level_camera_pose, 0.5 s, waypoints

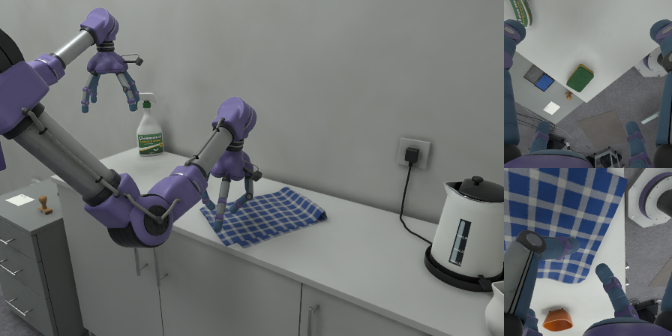R -82 533 1041, -16 99 2, -99 -16 3, 40, tips 0 -30 179, 146 0 157, 0 30 179, -146 0 157. L -503 326 1450, 0 100 0, 82 0 -58, 195, tips 0 110 179, 110 0 179, 0 -110 179, -110 0 179. Camera 600, 0 37 93, 100 0 0
R480633510484599502401484503040t500500500i500500500m500500500r500500500 L374582613500600500582500442195t500500500i500500500m500500500r500500500

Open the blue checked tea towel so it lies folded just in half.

R489634498497600494405495470040
